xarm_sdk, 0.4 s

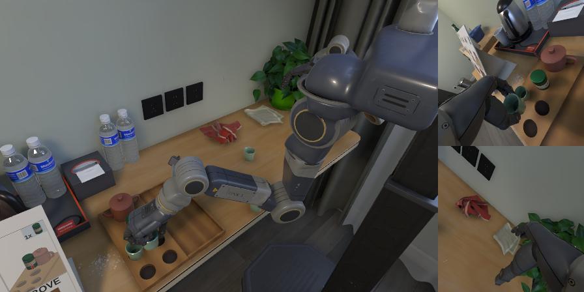R 394 -294 983, 0 0 -100, 100 0 0, 96, tips 15 -12 123, 21 106 124, 4 106 125, -13 107 122, -28 104 102. L 319 501 856, 0 -1 -100, -53 -85 1, 37, tips 15 -19 124, 24 -71 125, 6 -72 125, -10 -42 56, -22 -41 51. Base. Camera -76 690 1472, 53 -59 -61, -72 -69 4
right.set_servo_cartesian([393.8, -294.2, 983.3, -179.9, -0.1, 90.0])
right.set_gripper_position(850)
right.move_thumb(15.0, -12.0, 123.1)
right.move_index(21.1, 105.6, 124.2)
right.move_middle(3.9, 106.3, 125.3)
right.move_ring(-12.5, 106.7, 121.6)
right.move_little(-28.2, 104.3, 102.2)
left.set_servo_cartesian([318.8, 500.6, 856.5, 179.7, -0.1, -32.2])
left.set_gripper_position(330)
left.move_thumb(14.8, -19.3, 124.2)
left.move_index(23.8, -71.4, 125.1)
left.move_middle(5.9, -71.8, 125.0)
left.move_ring(-10.5, -42.5, 56.1)
left.move_little(-22.2, -41.5, 50.8)
base.move(0.0, 0.0, 0.0)

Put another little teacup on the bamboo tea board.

right.set_servo_cartesian([393.8, -294.2, 983.5, -179.8, -0.1, 90.0])
left.set_servo_cartesian([287.4, 537.3, 820.6, 179.7, -0.1, -29.8])
left.set_gripper_position(202)
left.move_thumb(17.7, -48.3, 116.2)
left.move_index(21.8, -56.2, 121.3)
left.move_middle(6.0, -57.5, 120.1)
left.move_ring(-10.7, -42.7, 55.9)
left.move_little(-21.7, -41.5, 51.1)
base.move(0.0, 0.1, 0.0)
